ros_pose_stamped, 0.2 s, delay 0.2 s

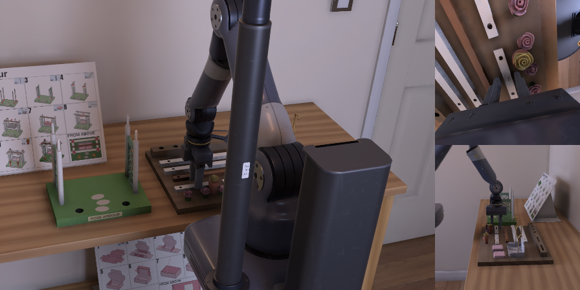R 474 29 44, 0 0 -100, -100 -1 0, 32. Base. Camera -956 584 1021, 80 -34 -49, -35 -93 8
pose: {position: {x: 0.4740, y: 0.0286, z: 0.0443}, orientation: {x: 0.710, y: -0.704, z: -0.002, w: 0.001}}
gripper: {position: 0.0318}
base: {forward: 0.0000, left: 0.0000, turn_left: 0.000}

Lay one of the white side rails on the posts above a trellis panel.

pose: {position: {x: 0.4742, y: 0.0274, z: 0.0331}, orientation: {x: 0.710, y: -0.704, z: -0.001, w: 0.001}}
base: {forward: 0.0002, left: -0.0001, turn_left: 0.000}
